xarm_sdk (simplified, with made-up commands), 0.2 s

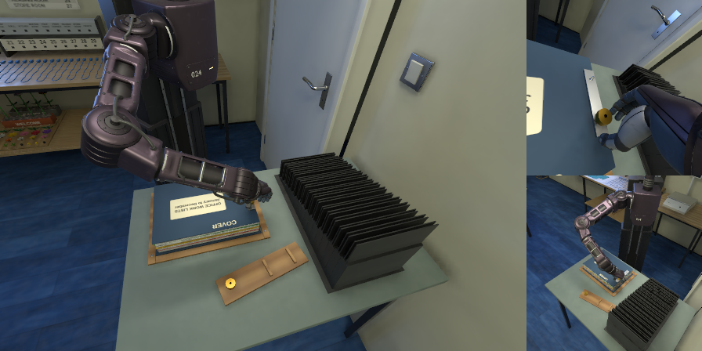R 429 -131 84, 0 0 -100, -12 99 0, 32, tips 13 18 104, 18 62 106, 3 61 105, -10 61 101, -23 63 91. Base. Camera 704 -518 660, -39 61 -70, 81 59 6
arm.set_servo_cartesian([429.4, -130.5, 84.2, -179.9, -0.3, -172.8])
arm.set_gripper_position(334)
arm.move_thumb(12.9, 17.6, 104.5)
arm.move_index(17.6, 62.3, 105.6)
arm.move_middle(3.2, 61.5, 105.3)
arm.move_ring(-10.3, 61.5, 101.2)
arm.move_little(-22.8, 63.0, 91.4)
base.move(0.0, 0.0, 0.0)

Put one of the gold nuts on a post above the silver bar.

arm.set_servo_cartesian([411.6, -116.8, 84.5, -179.9, 0.0, -173.0])
arm.set_gripper_position(313)
arm.move_thumb(12.8, 17.8, 104.5)
arm.move_index(17.3, 60.3, 105.4)
arm.move_middle(3.0, 59.7, 105.1)
arm.move_ring(-10.3, 61.1, 101.0)
arm.move_little(-22.7, 63.1, 91.3)
base.move(0.1, -0.1, 0.0)
